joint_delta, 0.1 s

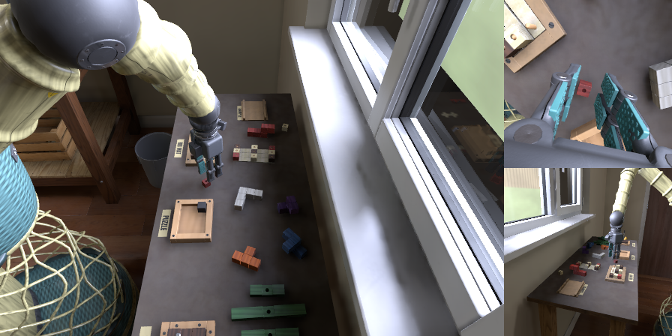R joints 136 24 24 118 -59 -40 43, 645 -174 57, 0 1 -100, 18 -98 -1, 31. Torso joints 555. Base. Camera 400 -803 779, 36 58 -73, 86 -52 1

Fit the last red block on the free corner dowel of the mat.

R494494495500496511509500 B500500500
